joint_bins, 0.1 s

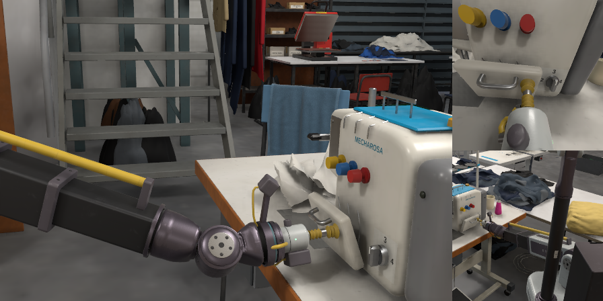R joints -26 73 94 126 137 -29 21, 791 424 859, 71 70 8, 64 -69 34, 40. Torso joints 547. Camera 1021 -318 1184, -49 84 -25, 86 51 1

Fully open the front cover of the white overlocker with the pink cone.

129 131 126 126 104 134 149 255 128
